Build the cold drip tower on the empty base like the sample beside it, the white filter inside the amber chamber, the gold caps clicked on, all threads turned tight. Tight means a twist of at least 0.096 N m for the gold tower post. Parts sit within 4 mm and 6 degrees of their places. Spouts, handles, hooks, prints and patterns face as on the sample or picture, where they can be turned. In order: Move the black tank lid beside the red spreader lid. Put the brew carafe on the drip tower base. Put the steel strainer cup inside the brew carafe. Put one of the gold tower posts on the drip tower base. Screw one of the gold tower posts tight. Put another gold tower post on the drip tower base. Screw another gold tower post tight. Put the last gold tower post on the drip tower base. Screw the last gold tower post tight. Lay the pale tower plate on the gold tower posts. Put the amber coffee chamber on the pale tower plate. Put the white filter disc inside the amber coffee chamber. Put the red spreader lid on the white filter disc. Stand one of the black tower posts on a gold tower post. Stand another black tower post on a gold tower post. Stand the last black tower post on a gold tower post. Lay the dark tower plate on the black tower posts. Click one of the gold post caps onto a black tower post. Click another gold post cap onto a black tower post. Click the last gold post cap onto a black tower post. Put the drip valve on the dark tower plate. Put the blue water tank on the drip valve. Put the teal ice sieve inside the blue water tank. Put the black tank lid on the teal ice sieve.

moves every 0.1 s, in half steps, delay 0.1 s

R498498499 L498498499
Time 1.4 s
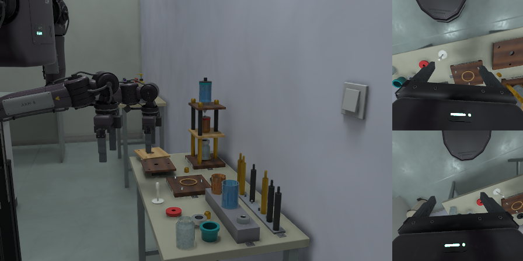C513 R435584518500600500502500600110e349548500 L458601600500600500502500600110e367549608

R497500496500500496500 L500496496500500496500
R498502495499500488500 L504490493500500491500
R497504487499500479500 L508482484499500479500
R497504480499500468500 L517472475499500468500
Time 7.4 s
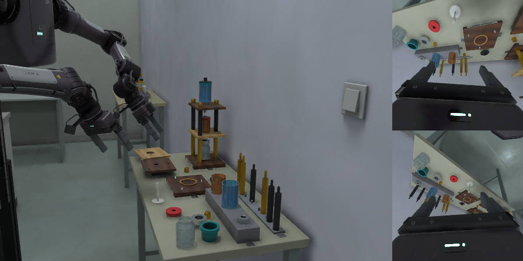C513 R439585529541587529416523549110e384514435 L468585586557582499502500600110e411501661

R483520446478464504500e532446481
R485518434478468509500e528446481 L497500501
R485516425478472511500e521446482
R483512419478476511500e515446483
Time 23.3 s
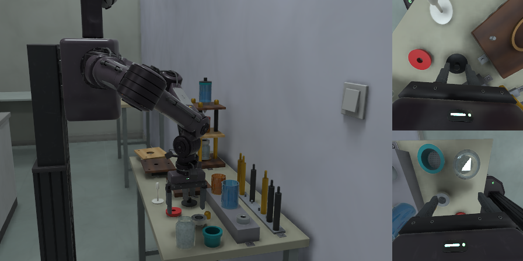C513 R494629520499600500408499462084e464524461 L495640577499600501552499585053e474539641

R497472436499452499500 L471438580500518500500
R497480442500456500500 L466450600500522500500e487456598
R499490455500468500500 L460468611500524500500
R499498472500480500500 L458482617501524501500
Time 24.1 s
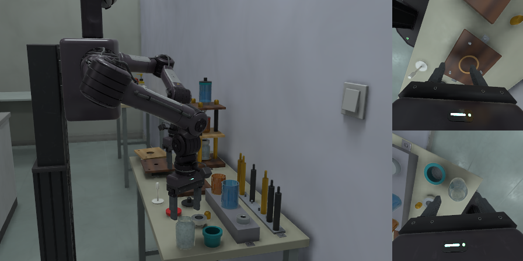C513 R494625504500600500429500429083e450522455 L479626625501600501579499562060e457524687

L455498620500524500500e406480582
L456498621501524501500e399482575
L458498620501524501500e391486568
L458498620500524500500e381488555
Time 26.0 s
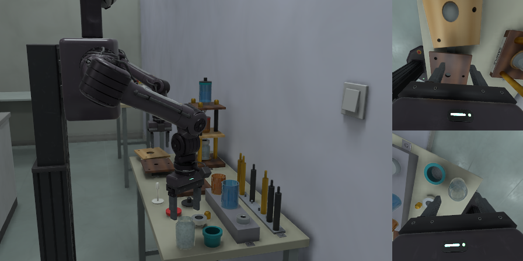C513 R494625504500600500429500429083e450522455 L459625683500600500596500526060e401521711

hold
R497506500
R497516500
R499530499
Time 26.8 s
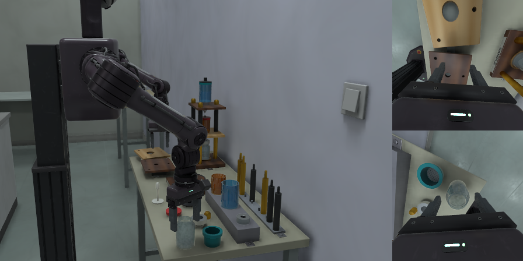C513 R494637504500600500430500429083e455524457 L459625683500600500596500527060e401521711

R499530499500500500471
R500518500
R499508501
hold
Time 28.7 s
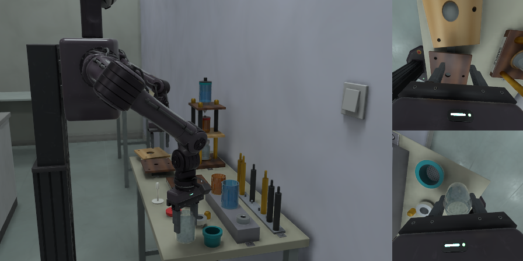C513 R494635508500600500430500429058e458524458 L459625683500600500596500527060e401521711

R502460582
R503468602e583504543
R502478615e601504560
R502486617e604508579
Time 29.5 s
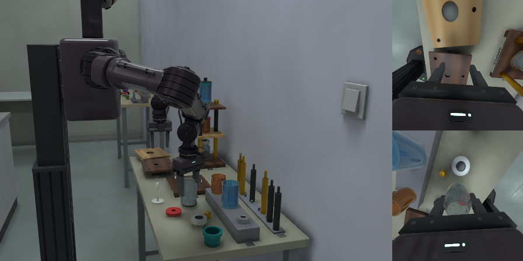C513 R496627556500600499430500429058e493529488 L459625683500600500596500527060e400521711

R500498619e553510616
R499498617
R497498619e533496628
R495500619e522494628
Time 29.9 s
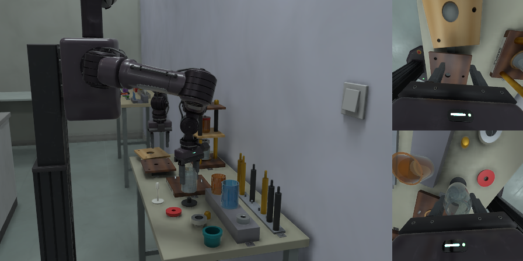C513 R496627582500600500430500429058e503530515 L459625683500600500596500527060e400521711

R497500616e509502619
R496502612e497510610
R497506599
R495510584
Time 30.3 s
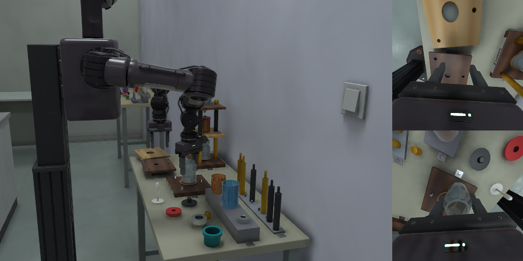C513 R495629609500600500430500429058e503532539 L459625683500600500596500527060e400521711

R496514560
R498514537
R499512516
R499508504
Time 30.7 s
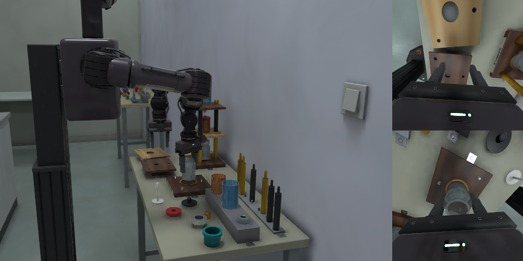C513 R495631617500600500430500429058e500534549 L459625683500600500596500527060e400521711

hold
hold
R499498499
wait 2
R499500499
R497504497
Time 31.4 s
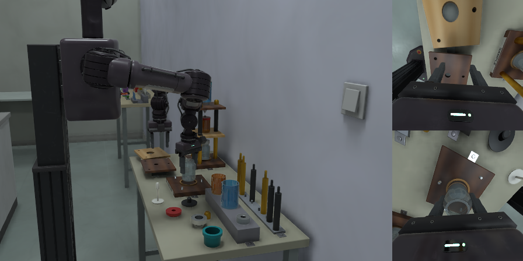C513 R495632617500600500430500429058e500535549 L459625683500600500596500527060e400521711

R497508497
R499510499
R499512499
R497512497
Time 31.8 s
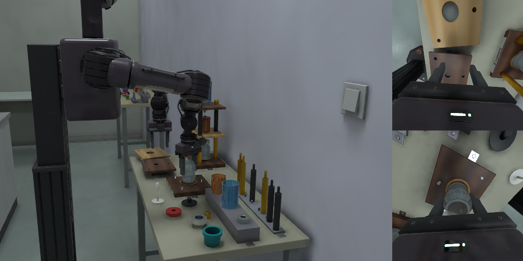C513 R495634618500600500430500429058e500536550 L459625683500600500596500527060e400521711

R498510496
hold
R500500497
R499500499
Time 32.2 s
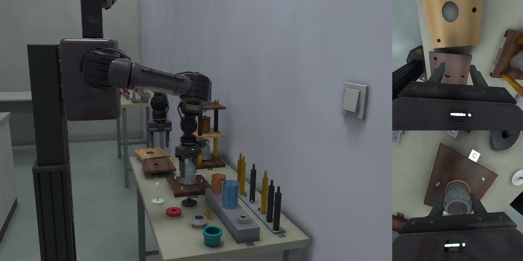C513 R495636617500600500430500429058e500537550 L459625683500600500596500527060e400521711

hold
R499500499500500500500
hold
R499500499500500500515
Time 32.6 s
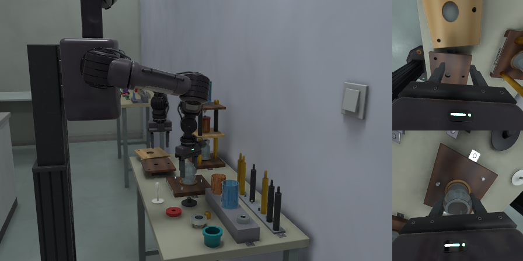C513 R495636617500600500430500429058e499537550 L459625683500600500596500527060e400521711

hold
hold
hold
hold
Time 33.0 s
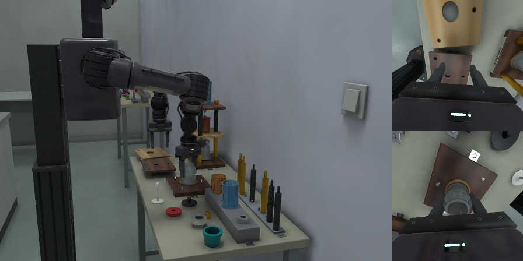C513 R495636617500600500430500429069e499537550 L459625683500600500596500527060e400521711

hold
R498496496
R498492496
R500486497
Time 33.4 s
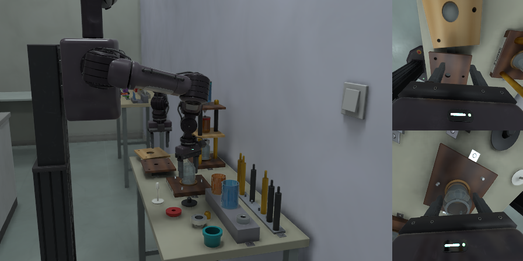C513 R495636617500600500430500429073e499537550 L459625683500600500596500527060e400521711

R499470499
R498452496
R500432489500494500500e511446491
R501418479500488500500e514422483
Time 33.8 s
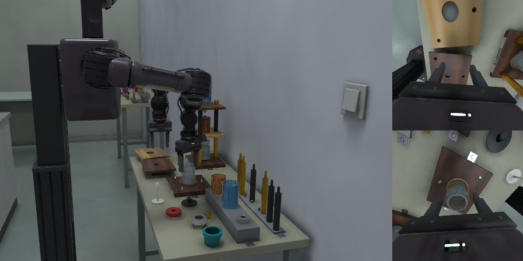C513 R495623616500600500432500427073e501530548 L459625683500600500596500527060e400521711

R503416459500480500500e515410467
R505426436500472500500e511410447
R509446412500468500500e507420429
R511470395499466501500e503446412
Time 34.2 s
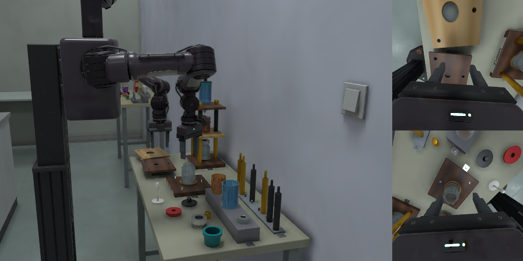C513 R497610604501600500446501416073e504511536 L459625683500600500596500527060e401521711

R511490387499464501500
R513506385500462500500
R513520385500462500500
R513530385500464500500
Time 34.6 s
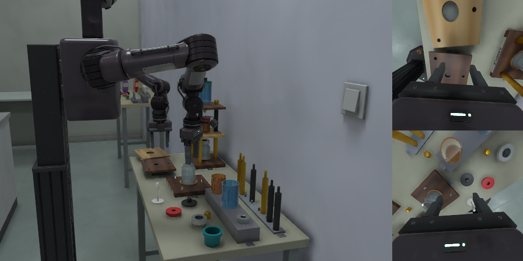C513 R500612576500600500475500403073e502507513 L459625683500600500596500527060e400521711

R511538389500464500500
R511544392499462499500e471530406
R511550395499462499500e465546409
R510554396499464501500e458556413
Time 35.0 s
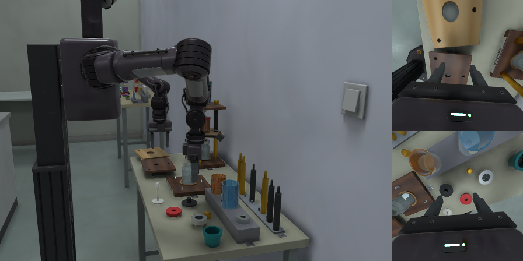C513 R503622553500600500503500400073e496513492 L459625683500600500596500527060e400521711

R510554405500466500500e454546423
R509554418500470500500e459536442
R506544439499476499500e471528461
R505534457499484499500e482518478
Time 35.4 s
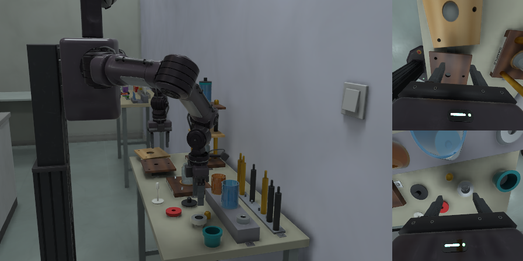C513 R504632537500600500522500402073e487522478 L459625683500600500596500527060e401521711

R502524477500492500500e493510490
R501512490500496500500
R500504497
hold
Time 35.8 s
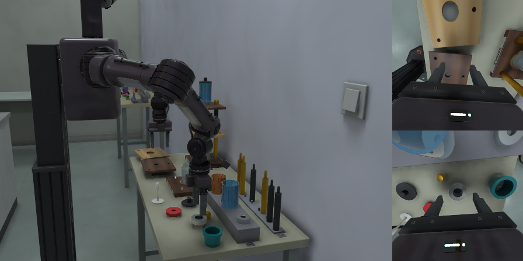C513 R505636534500600500526500404073e485523477 L459625683500600500596500527060e401521711

hold
hold
R499506499
R499516499
R497526500
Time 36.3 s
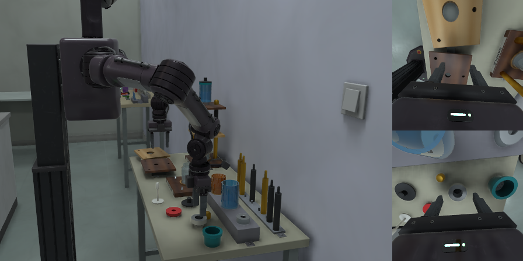C513 R505639534500600500526500403073e486524477 L459625683500600500596500527060e401521711

R497534500
R499534499e504524507
R499528499501500499474e499528504
R499520499e500516503
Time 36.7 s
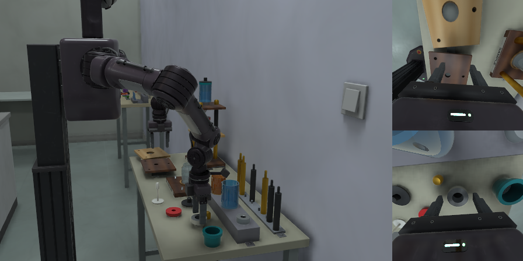C513 R505645534500600500526500403073e486529479 L459625683500600500596500527060e400521711

R499510499e502508504
R497504500
hold
hold
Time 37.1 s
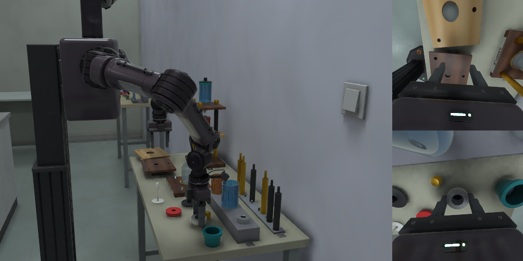C513 R505646534500600500526500403051e486530479 L459625683500600500596500527060e401521711

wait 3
R500496500
R499490501
R499480507
R498472517
R492462537
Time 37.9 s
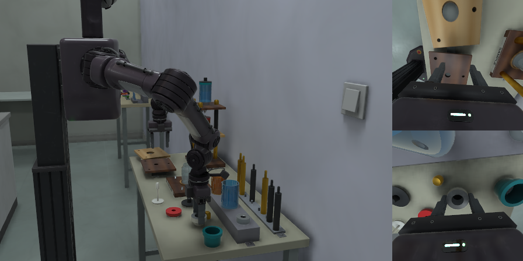C513 R505643536501600500526500403051e487529479 L459625683500600500596500527060e401521711

R490454557
R489452581
R487456595
R486460605e550494584
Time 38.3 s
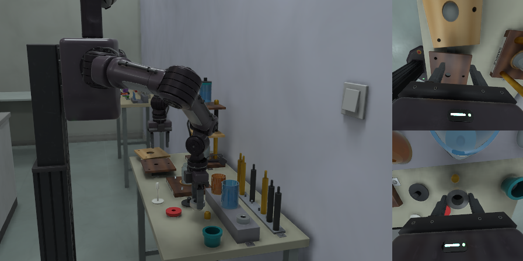C513 R503633553501600500526500403051e494528489 L459625683500600500596500527060e401521711

R484462609e548492595
R484464609
R484466609
R486468611
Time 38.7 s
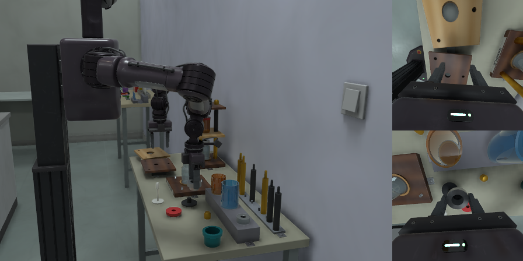C513 R500626574500600500526500403051e503527510 L459625683500600500596500527060e400521711

R484468609e516492609
R486468608e508470610
R486470605e500470610
R485476594e491478596
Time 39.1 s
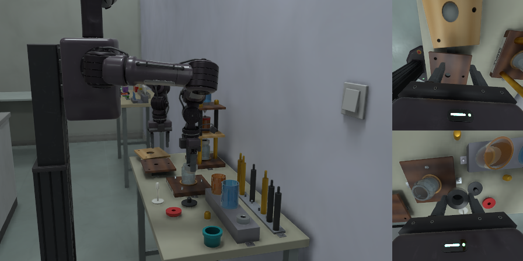C513 R497619599500600500526500403051e505522534 L459625683500600500596500527060e400521711

R488482580e488478582
R492492558e486482564
R494500536e490500540
R496502518e496506521
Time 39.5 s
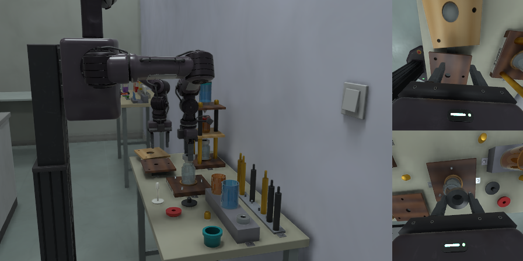C513 R495616615501600500526500403051e502519548 L459625683500600500596500527060e400521711

R497502506
R499502501
hold
hold
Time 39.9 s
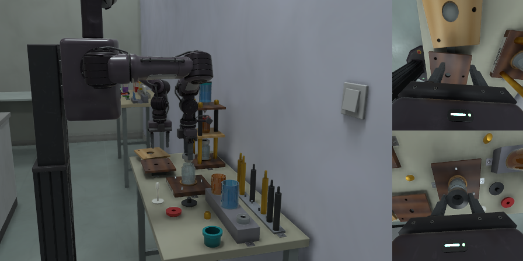C513 R495617617500600500526500403051e501520550 L459625683500600500596500526060e400521711

hold
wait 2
R498498496
hold
R498498496
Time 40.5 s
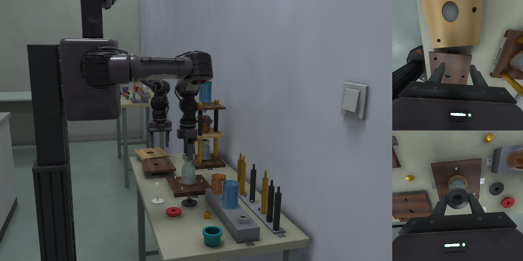C513 R495617617500600500526500403051e502520549 L459625683500600500596500527060e400521711

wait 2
R499500499
R499502499
R499508499
R500514497
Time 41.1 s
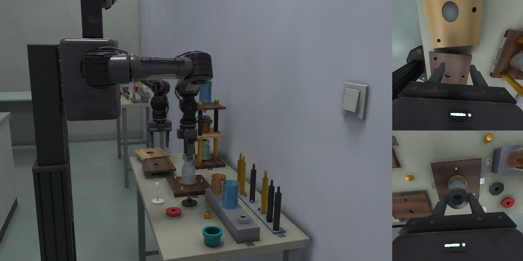C513 R495618617500600500526500403051e502520550 L459625683500600500596500527060e400521711

R500516497
R497518497
R497516497
R500512497
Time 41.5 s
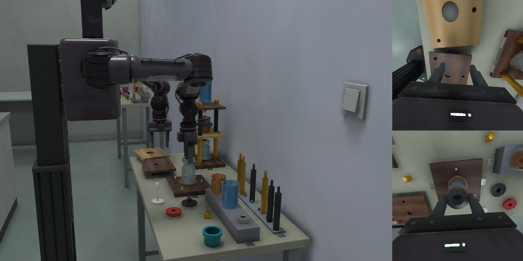C513 R495622617500600500526500403051e501523550 L459625683500600500596500527060e400521711

R500508497
R499504499
hold
hold
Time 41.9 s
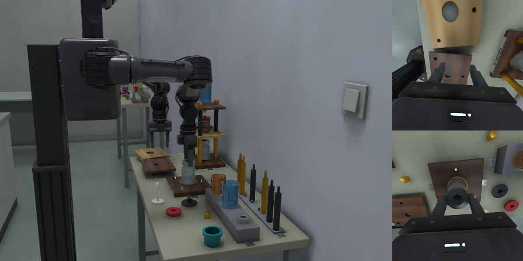C513 R495624617500600500526500403051e501523550 L459625683500600500596500527060e400521711

R497500497500500500514
hold
hold
hold
hold
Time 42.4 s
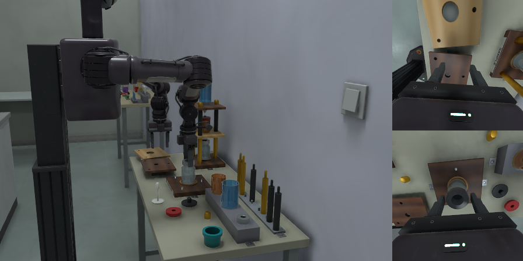C513 R495624617500600500526500403065e501524551 L459625683500600500596500527060e400521711

hold
R500496497
R500492497
R500486497500500500478
R506470497500496500500
